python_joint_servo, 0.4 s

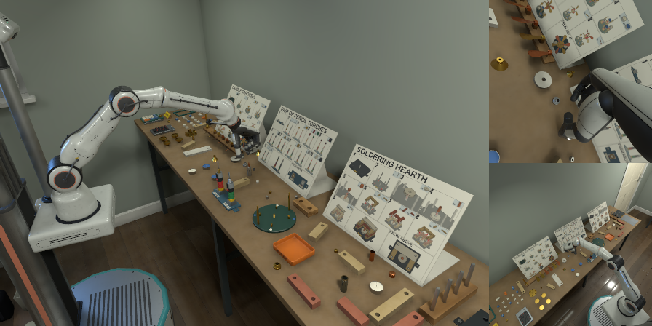R joints -7 43 68 2 45 -57, 818 129 65, 3 -23 -97, 76 64 -13, 18, tips 24 39 155, 24 95 156, 9 62 106, -14 57 94, -30 56 85. Torso joints 457. Base. Camera 410 -1286 827, 24 85 -48, 95 -30 -7
arm.servo_j([-0.128, 0.759, 1.191, 0.028, 0.784, -0.996])
arm.gripper.move(0.018)
arm.move_thumb(0.024, 0.039, 0.155)
arm.move_index(0.024, 0.095, 0.156)
arm.move_middle(0.009, 0.062, 0.106)
arm.move_ring(-0.014, 0.057, 0.094)
arm.move_little(-0.030, 0.056, 0.085)
torso.move(0.457)
base.move(0.000, 0.000, 0.000)

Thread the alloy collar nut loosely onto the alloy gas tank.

arm.servo_j([-0.093, 0.789, 1.197, 0.236, 0.762, -1.052])
arm.move_thumb(0.024, 0.039, 0.154)
arm.move_little(-0.029, 0.056, 0.084)
